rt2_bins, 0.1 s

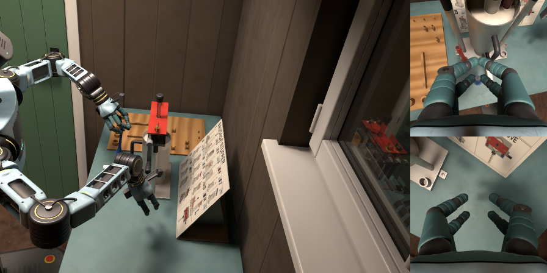R 506 -250 909, 33 9 -94, 26 -97 0, 34, tips 19 -25 131, 19 25 131, -19 25 131, -19 -25 131. L 484 97 996, 55 -33 -77, -47 -88 4, 0, tips 19 6 130, 19 -7 130, -19 -12 131, -19 10 131. Base. Camera 263 -1161 1870, 34 75 -57, 94 -33 13

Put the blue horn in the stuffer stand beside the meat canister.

0 128 128 128 128 128 128 177 128 128 128 128 128 128 128 128 128 128 128 128 131 107 129 128 125 127 255 128 128 128 128 128 128 128 128 128 128 128 128 128 128 128
